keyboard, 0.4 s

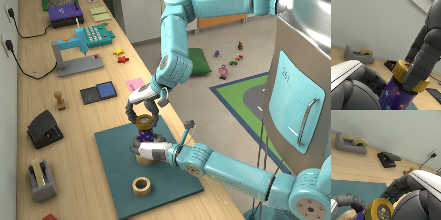R -100 607 713, 0 100 -1, -91 1 41, 47, tips 16 15 124, 24 77 125, 6 78 126. L -99 676 708, -25 38 89, 96 0 27, 40, tips 15 -18 124, 21 -73 126, 5 -74 126. Base. Camera 1536, -4 62 78, 100 6 0

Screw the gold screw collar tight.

R> a1 q5 z5 thumb -1 -20 2 index 2 12 1 middle 0 12 2 L> x15
